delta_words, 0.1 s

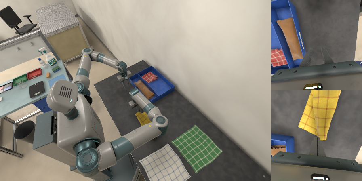R -118 1104 673, 2 100 1, -86 2 -51, 2. L -221 1020 900, 0 100 0, -86 0 -51, 39. Base. Camera 1150, -10 77 63, 99 13 0

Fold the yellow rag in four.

R left 12 up 18 near 4 cw 1 tipright 1 close 2 L right 0 B500500500
